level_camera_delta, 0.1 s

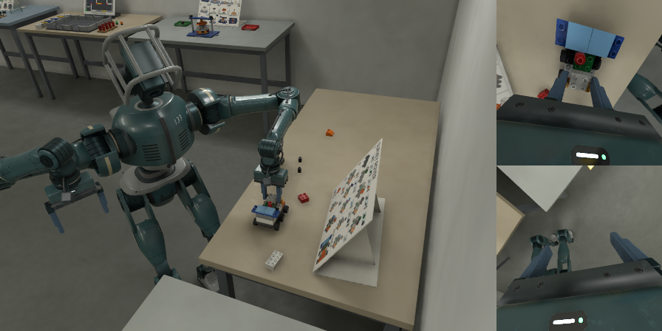R -496 690 782, 0 100 0, -81 0 -58, 110. L 19 908 1084, 0 100 0, -92 0 40, 42. Base. Camera 996, -4 58 82, 100 7 0

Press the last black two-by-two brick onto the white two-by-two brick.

R500500500 L500494500500500500500 B500500500
